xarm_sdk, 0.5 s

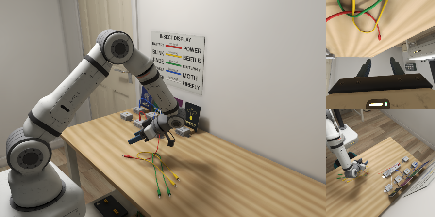R 480 30 926, -37 75 -55, -90 -44 0, 56. Base. Camera -136 -766 1465, 65 66 -37, 71 -71 -1
arm.set_servo_cartesian([480.4, 30.0, 926.2, -179.5, 56.9, -63.3])
arm.set_gripper_position(429)
base.move(0.0, 0.0, 0.0)

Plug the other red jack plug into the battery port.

arm.set_servo_cartesian([478.8, 29.8, 915.2, -179.3, 56.9, -64.1])
base.move(-0.1, 0.0, 0.0)
